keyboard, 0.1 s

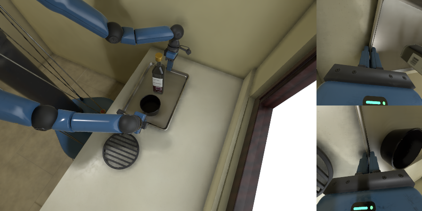R -85 808 295, 16 91 38, 36 -41 84, 9. L 66 808 648, -12 95 -27, -37 -30 -88, 9. Camera 828, 0 90 43, 100 0 0

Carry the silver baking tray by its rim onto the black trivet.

R> r7 x9 L> r7 x9
